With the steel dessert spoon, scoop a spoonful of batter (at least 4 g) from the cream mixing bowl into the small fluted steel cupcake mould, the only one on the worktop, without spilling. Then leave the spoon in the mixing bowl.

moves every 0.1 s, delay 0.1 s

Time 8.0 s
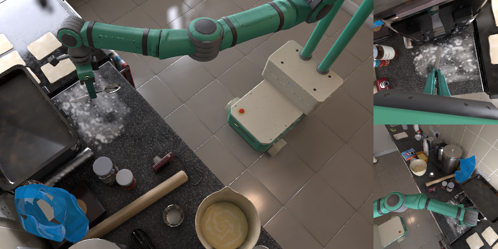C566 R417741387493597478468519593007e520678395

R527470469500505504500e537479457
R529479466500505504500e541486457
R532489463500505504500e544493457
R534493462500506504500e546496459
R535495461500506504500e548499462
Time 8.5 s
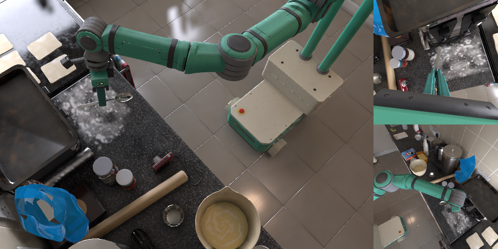C566 R431729372485596478474518595007e537671376

R535496461500506504500e548501466
R535497461499506504500e549502469
R535497461499506504500e549503473
R536497461500506504500e550505476
R536497461500506504500e550506478
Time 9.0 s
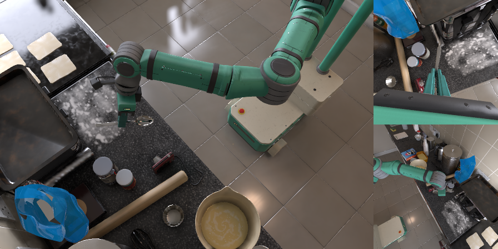C566 R452727349474594479485518597007e569672355

R536497462500506505500e551508481
R535496462500505506500e551510484
R536495461500505506500e551512486
R536496461501506506500e549513489
R536496461501506507500e548515492
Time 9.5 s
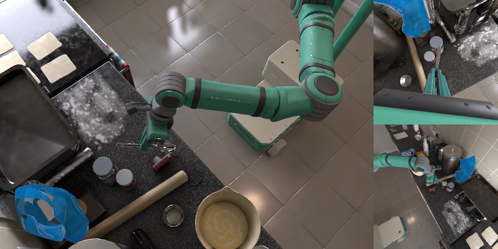C566 R469725330463591482493517598007e590676348

R536495461500506507500e546516494
R537496461500506507500e543517497
R537496461500505507500e539518499
R537496461500505507500e536519500
R537497462500506507500e532519501
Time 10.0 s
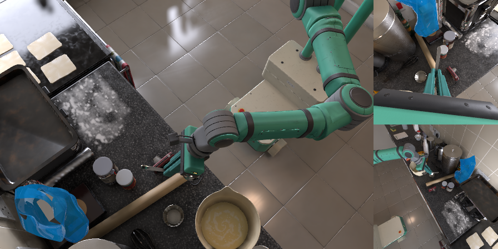C566 R490723307449585488502516599007e618687346

R537499461501506508500e529521502
R536502462502505509500e525524503
R535505464502505509500e521525504
R533506467501504509500e516524504
R527506473501504508500e511520503
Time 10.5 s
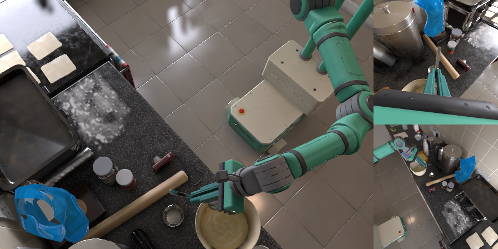C566 R510723288435576496511514598007e630699347

R520505480501503506500e506514502
R511503488501501504500e503507501
R506501494
R502501498500500500500
hold
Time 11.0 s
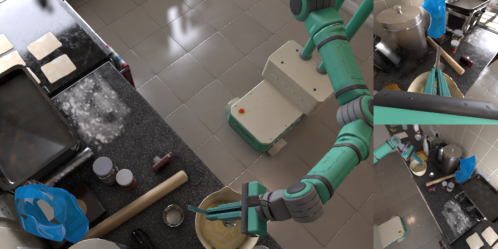C566 R517725280429571499513514598007e632703348

hold
hold
R502499500
R499500501
R498504501500500501500
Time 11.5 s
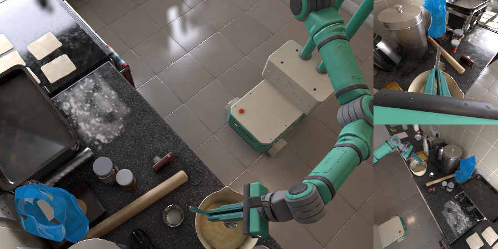C566 R519725279429571499512514598007e632703348

R498510501501500503500
R502518500501500506500
R505527498502500509500
R508532497502499511500
R507533497502499511500e510539512
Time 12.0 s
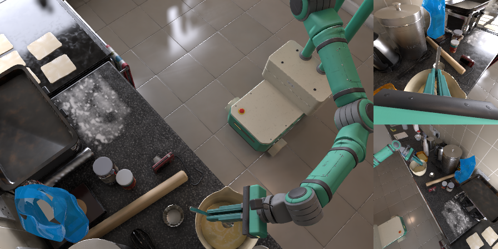C566 R518733280424565501512513598007e634713350

R506530498502500508500e507529510
R505527498501500503500
R503523499500500499500
R503520499499500496500
R504517499498500495500
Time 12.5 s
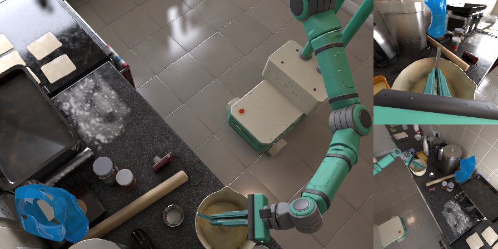C566 R522749278418557502510512599007e637727354

R505514499498500494500
R506509499498500493500
R506504499498500491500
R507500499498500489500
R508496498497500487500e500471492
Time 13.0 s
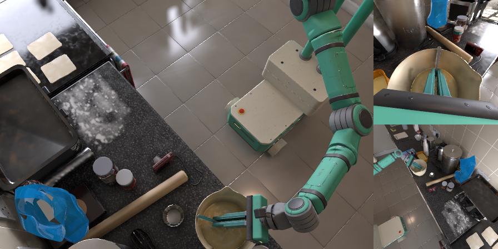C566 R524755278426567499512514598007e637723352

R508492498496500484500
R506487499496500483500
R502485500496500482500
R499485500495500482500
R497485501495500482500
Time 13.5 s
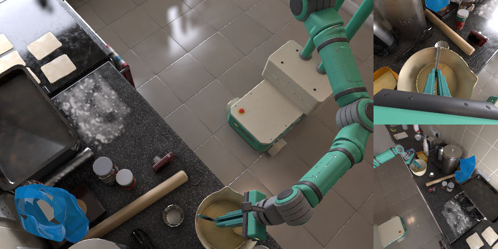C566 R527749277448585494516517597007e631704348

R498486501496500482500
R497487501496500482500
R495486501495500482500e467465497
R495487501495500484500e469469499
R496488501497500487500
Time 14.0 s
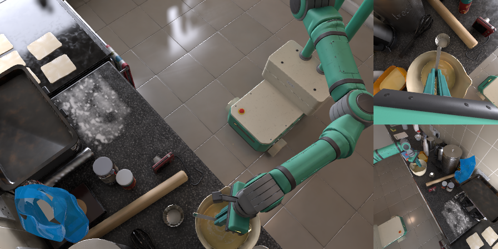C566 R525742278478597486522519596007e616686345

R497492500498500492500
R498496501499500496500
R500499500
hold
hold
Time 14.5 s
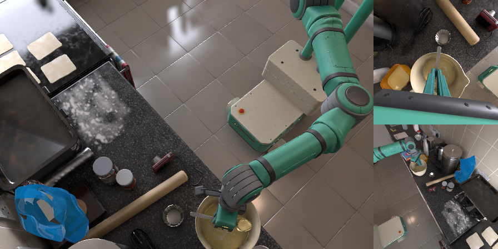C566 R524739278488598483524519595007e611683346

hold
hold
hold
hold
hold
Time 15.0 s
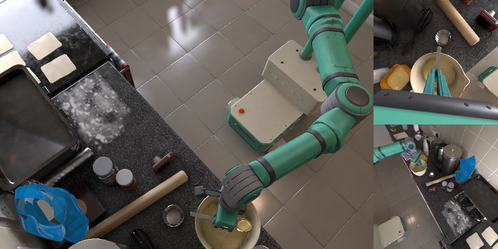C566 R524739278488598483524519595007e611683346

hold
hold
hold
hold
hold
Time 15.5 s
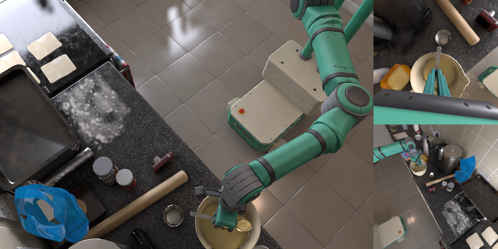C566 R524739278488598483524519595007e611683346

hold
R499499500
R497499501
R492499503500501500500
R486500504500502500500
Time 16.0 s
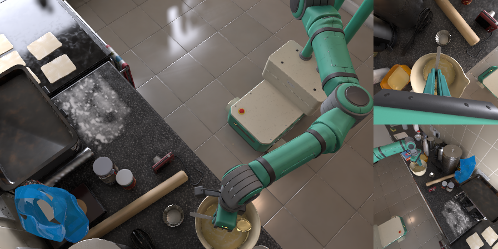C566 R524739278488598484524519595007e610683346

R478500506500502500500
R471499508500502500500
R466498510500503500500
R464498510499504500500e470496503
R463498510499504500500e469495504
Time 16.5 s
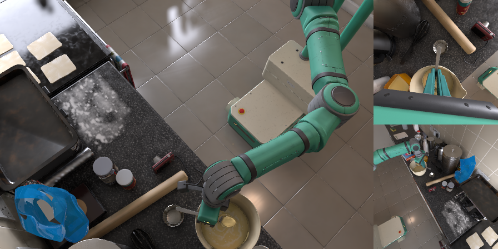C566 R511739282487598485528518594007e600683346

R462498510499503500500e468497505
R462500510499503501500e467500506
R462500510499504501500e468500507
R462500510499504501500e468500509
R462500511498503501500e467500510
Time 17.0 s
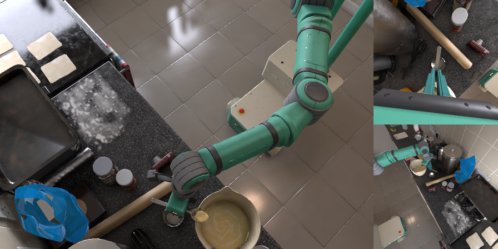C566 R489738288485598485535520592007e579682350

R465500510498503500500e469500510
R469501509498503500500e471500511
R475500506e477500509
R482500504499502501500e484500507
R490500502
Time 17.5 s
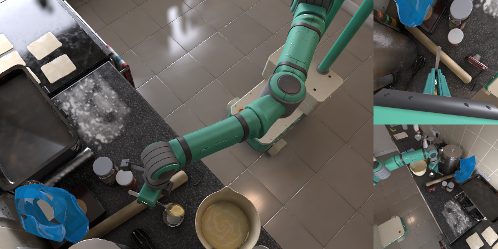C566 R473738292484597483539522589007e565682356

R496500501
hold
R499500501
hold
hold
